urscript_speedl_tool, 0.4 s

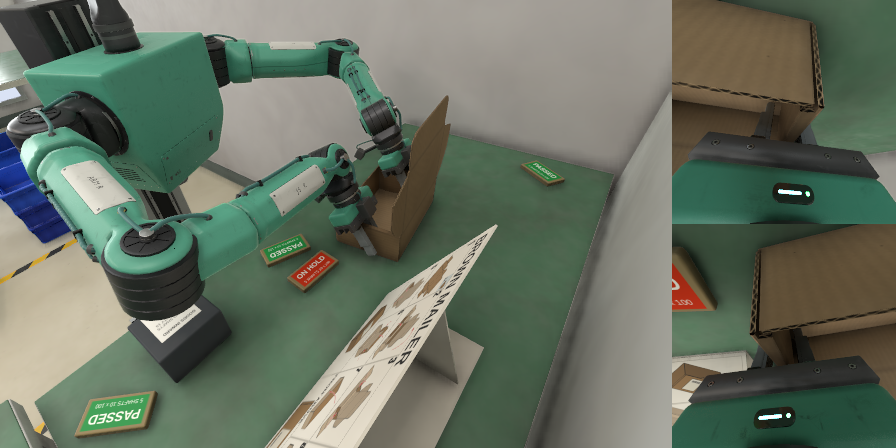R 48 531 530, 43 87 -25, 51 0 86, 28. L 168 530 733, 43 87 -26, 51 0 86, 28. Base. Camera 1339, -5 66 75, 100 7 0

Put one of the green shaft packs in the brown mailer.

speedl(in_tool([-0.009, -0.003, -0.130, -0.01, 0.21, 0.00]), a=5) # right
rq_move(179) # right
speedl(in_tool([-0.007, 0.002, -0.131, -0.01, 0.21, 0.00]), a=5) # left
rq_move(176) # left
set_base([0.000, 0.000, 0.000])
